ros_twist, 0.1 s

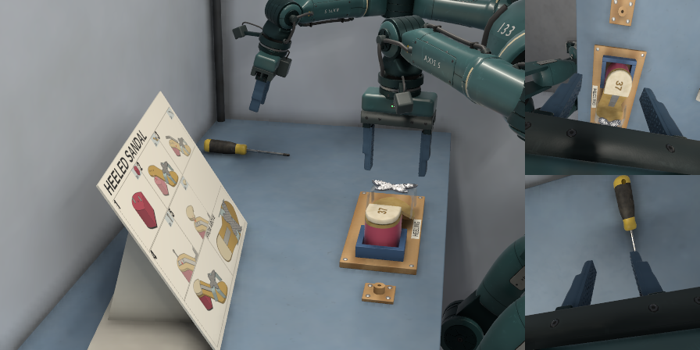R 625 -97 144, 28 0 -96, 3 -100 1, 46. L 278 314 190, 1 -1 -100, 100 -6 1, 76. Base. Camera 160 1526 683, 25 -89 -39, -96 -26 -2

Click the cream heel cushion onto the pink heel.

right_twist: {linear: {x: -0.002, y: 0.005, z: 0.006}, angular: {x: 0.00, y: 0.00, z: 0.00}}
right_gripper: {position: 0.046}
left_twist: {linear: {x: -0.010, y: 0.007, z: 0.004}, angular: {x: 0.00, y: 0.00, z: 0.00}}
left_gripper: {position: 0.076}
cmd_vel: {linear: {x: 0.000, y: 0.000}, angular: {z: 0.00}}
